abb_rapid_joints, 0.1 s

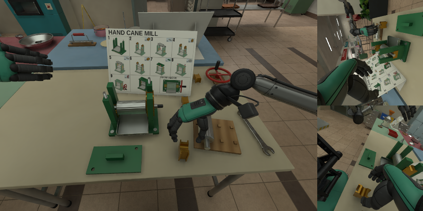R joints 65 63 -66 121 105 -66 -28, 351 -105 910, -26 4 -97, 15 99 0, 56, tips 15 11 125, 21 82 125, 4 82 125, -12 83 122, -27 85 110. L joints 22 38 26 119 91 -94 -96, 469 303 1082, 80 -16 -57, 19 98 0, 47, tips 15 -16 125, 21 -78 125, 4 -78 125, -12 -84 122, -27 -83 111. Torso joints 243. Base. Head -3 40. Camera 139 -4 1295, 68 -4 -74, -5 -100 1
T_ROB_R: MoveAbsJ [64.7,62.6,-65.8,120.5,105.1,-66.4,-27.7], vmax, fine, tool0;
T_ROB_R: g_MoveTo 55.9;
T_ROB_R: Set_thumb [15.3,11.3,124.6];
T_ROB_R: Set_index [20.7,82.0,125.1];
T_ROB_R: Set_middle [4.3,82.3,125.1];
T_ROB_R: Set_ring [-12.2,83.1,121.8];
T_ROB_R: Set_little [-27.3,84.7,109.6];
T_ROB_L: MoveAbsJ [22.4,38.0,26.5,119.2,91.0,-93.7,-96.0], vmax, fine, tool0;
T_ROB_L: g_MoveTo 46.6;
T_ROB_L: Set_thumb [15.5,-16.1,124.6];
T_ROB_L: Set_index [21.2,-77.5,125.3];
T_ROB_L: Set_middle [3.7,-77.7,125.1];
T_ROB_L: Set_ring [-12.3,-84.4,121.5];
T_ROB_L: Set_little [-26.6,-83.0,110.8];
Set_torso [243.3];
Set_base [0.0,0.0,0.0];
Set_head [-2.9,40.1];

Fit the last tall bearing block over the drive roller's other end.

T_ROB_R: MoveAbsJ [63.1,62.3,-66.6,119.8,103.8,-65.1,-29.0], vmax, fine, tool0;
T_ROB_R: g_MoveTo 41.1;
T_ROB_R: Set_thumb [15.3,25.3,123.6];
T_ROB_R: Set_index [20.7,75.0,125.1];
T_ROB_R: Set_middle [4.3,79.3,125.1];
T_ROB_R: Set_ring [-12.2,78.1,121.8];
T_ROB_R: Set_little [-27.2,79.7,109.6];
T_ROB_L: MoveAbsJ [22.4,38.0,26.4,119.2,90.9,-93.6,-96.0], vmax, fine, tool0;
T_ROB_L: g_MoveTo 46.7;
T_ROB_L: Set_thumb [15.4,-16.0,124.6];
T_ROB_L: Set_index [21.2,-77.5,124.9];
T_ROB_L: Set_middle [3.7,-77.6,125.0];
T_ROB_L: Set_ring [-12.3,-80.4,121.5];
T_ROB_L: Set_little [-26.6,-79.0,109.8];
